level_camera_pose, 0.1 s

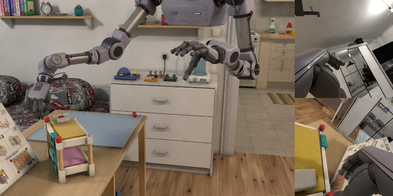R -449 464 1321, 0 100 0, -20 0 -98, 36, tips 15 18 126, 23 70 125, 5 70 125, -11 40 66, -27 38 59. L 112 202 1075, -71 54 -45, 34 82 45, 96, tips 15 12 123, 26 -105 124, 5 -106 125, -16 -106 122, -40 -102 103. Base. Camera 679, 0 28 96, 100 0 0
R388616580500600500480500402036t500500500i500500500m500500500r500500500l500500500 L528550519429554455534582545096t500500500i500500500m500500500r500500500l500500500 B500500500

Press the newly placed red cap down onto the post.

R388616580500600500480500402032t500505499
